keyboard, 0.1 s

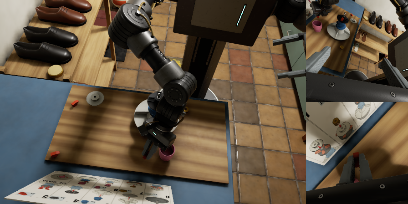R 18 815 318, -33 86 -40, -75 2 66, 11. L 428 561 545, -86 49 14, 4 -22 97, 110. Base. Camera 1743, 4 84 55, 100 -5 0

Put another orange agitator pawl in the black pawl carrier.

R> d3 r19 w13 q4 l1 x11
